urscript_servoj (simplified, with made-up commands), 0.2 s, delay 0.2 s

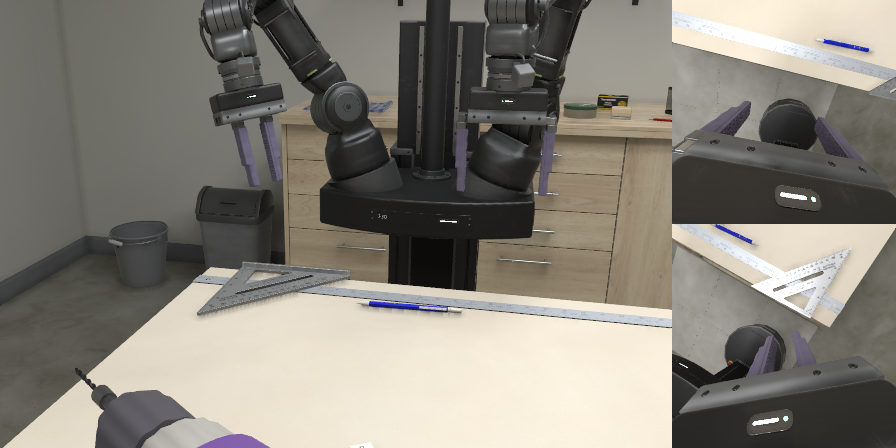R joints 55 14 61 103 -20 66 -31, 490 -220 1045, 10 24 -97, 67 -73 -11, 29. L joints -28 15 -16 99 -16 72 19, 481 160 1051, 0 0 -100, 0 -100 0, 110. Torso joints 539. Camera 1526 162 1318, -92 -23 -31, -24 97 0
right: servoj([0.9604, 0.2380, 1.0630, 1.7954, -0.3532, 1.1574, -0.5331])
right: rq_move(187)
left: servoj([-0.4972, 0.2602, -0.2797, 1.7221, -0.2837, 1.2598, 0.3235])
left: rq_move(0)
set_torso([0.539])

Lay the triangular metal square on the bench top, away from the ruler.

right: servoj([0.9196, 0.4995, 1.0729, 1.6892, -0.4823, 1.1367, -0.7779])
right: rq_move(191)
left: servoj([-0.4976, 0.2601, -0.2795, 1.7205, -0.2836, 1.2625, 0.3235])
